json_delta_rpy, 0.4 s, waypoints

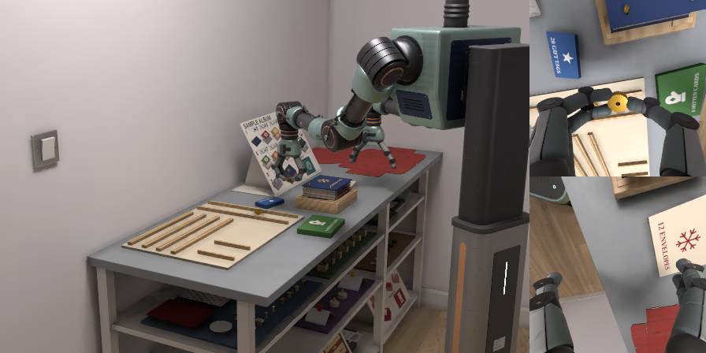R 641 -271 116, 0 -4 -100, 95 32 -1, 126, tips 0 -86 139, 12 85 140, -12 85 140. L 614 129 118, 0 0 -100, -96 -27 0, 17, tips 0 19 130, 12 -15 130, -12 -15 130. Base. Camera -1191 1425 741, 80 -53 -26, -55 -83 0

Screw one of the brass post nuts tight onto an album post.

{"right": {"position": {"x": -2.8, "y": 3.1, "z": 2.6}, "rotation": {"roll": -0.1, "pitch": -0.1, "yaw": 0.0}, "thumb": {"thumb_x": 0.0, "thumb_y": -0.4, "thumb_z": -0.1}, "index": {"index_x": 0.0, "index_y": 0.3, "index_z": 0.3}, "middle": {"middle_x": 0.0, "middle_y": 0.4, "middle_z": 0.3}}, "left": {"position": {"x": -3.0, "y": 3.0, "z": 1.5}, "rotation": {"roll": -0.1, "pitch": -0.1, "yaw": 0.1}, "grip": 0.02, "thumb": {"thumb_x": 0.0, "thumb_y": -4.3, "thumb_z": -1.3}, "index": {"index_x": 0.0, "index_y": 4.0, "index_z": -1.7}, "middle": {"middle_x": 0.0, "middle_y": 5.2, "middle_z": -3.1}}, "base": {"forward": 15.6, "left": -48.3, "turn_left": -4.1}}
